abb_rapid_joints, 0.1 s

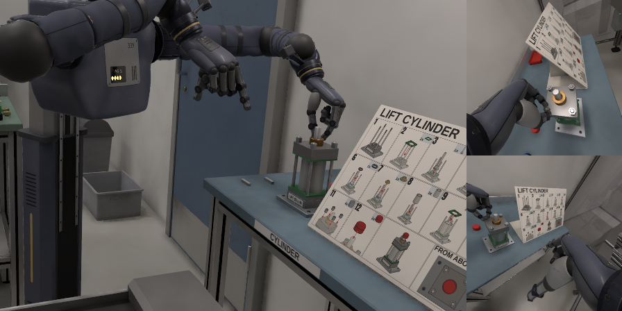R joints 91 48 -67 128 69 -90 85, 468 -109 254, 1 26 -97, 100 -5 0, 72, tips 15 -12 123, 15 106 124, 6 44 74, -10 40 66, -21 39 60. L joints 96 48 -93 104 69 -60 62, 594 150 167, -2 -21 -98, -100 7 0, 0, tips 15 -36 124, 16 -58 125, 7 -44 66, -10 -41 58, -21 -40 53. Torso joints 678. Base. Camera 986 -1028 427, -45 86 -26, 87 48 9
T_ROB_R: MoveAbsJ [90.6,47.8,-67.2,128.4,69.3,-89.9,85.3], vmax, fine, tool0;
T_ROB_R: g_MoveTo 71.8;
T_ROB_R: Set_thumb [15.1,-12.3,123.0];
T_ROB_R: Set_index [15.5,105.5,123.8];
T_ROB_R: Set_middle [5.9,43.5,74.1];
T_ROB_R: Set_ring [-10.1,40.3,66.1];
T_ROB_R: Set_little [-21.1,38.6,59.9];
T_ROB_L: MoveAbsJ [95.6,48.3,-92.8,104.3,68.9,-60.2,62.4], vmax, fine, tool0;
T_ROB_L: g_MoveTo 0.1;
T_ROB_L: Set_thumb [14.6,-35.9,123.8];
T_ROB_L: Set_index [15.8,-58.3,124.8];
T_ROB_L: Set_middle [6.9,-43.6,66.0];
T_ROB_L: Set_ring [-9.6,-40.6,57.9];
T_ROB_L: Set_little [-21.4,-40.2,52.9];
Set_torso [678.4];
Set_base [0.0,0.0,0.0];

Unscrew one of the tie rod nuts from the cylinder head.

T_ROB_R: g_MoveTo 71.7;
T_ROB_R: Set_thumb [14.9,-12.0,123.1];
T_ROB_R: Set_index [15.4,105.6,124.0];
T_ROB_R: Set_middle [5.9,43.4,74.7];
T_ROB_R: Set_ring [-10.2,40.6,65.9];
T_ROB_R: Set_little [-21.4,38.9,60.6];
T_ROB_L: MoveAbsJ [96.3,43.1,-93.3,107.2,58.0,-76.3,92.5], vmax, fine, tool0;
T_ROB_L: g_MoveTo 0.0;
T_ROB_L: Set_thumb [16.6,-49.9,119.1];
T_ROB_L: Set_index [18.7,-43.7,119.7];
T_ROB_L: Set_middle [6.8,-43.5,64.2];
T_ROB_L: Set_ring [-9.7,-40.6,57.6];
T_ROB_L: Set_little [-21.3,-40.9,51.3];
Set_base [0.1,0.0,0.0];
